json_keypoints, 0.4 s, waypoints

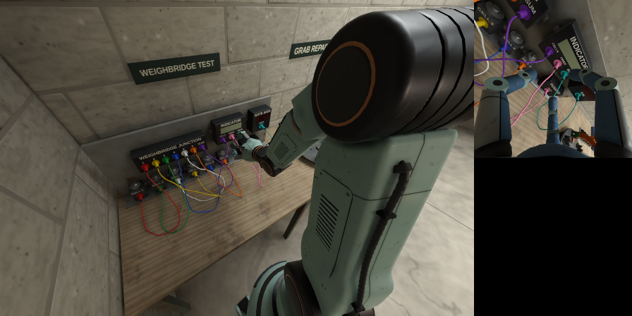R 499 -134 1124, 91 -8 -40, 12 -89 45, 59, tips 0 -38 147, 32 19 147, -33 19 147. Base. Camera 39 167 1567, 62 -38 -69, -52 -85 0
{"arm": {"points": [389.3, -125.0, 1172.6, 493.8, -99.4, 1106.4, 503.6, -169.4, 1141.9], "thumb": [0.0, -37.8, 146.8], "index": [32.3, 18.7, 146.9], "middle": [-32.7, 18.7, 146.6]}, "base": [0.0, 0.0, 0.000]}

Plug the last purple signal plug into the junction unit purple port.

{"arm": {"points": [373.2, -202.2, 1212.6, 469.1, -181.9, 1132.8, 479.3, -253.1, 1166.5], "thumb": [0.0, -37.9, 146.8], "index": [31.7, 18.3, 146.9], "middle": [-33.0, 19.5, 146.5]}}
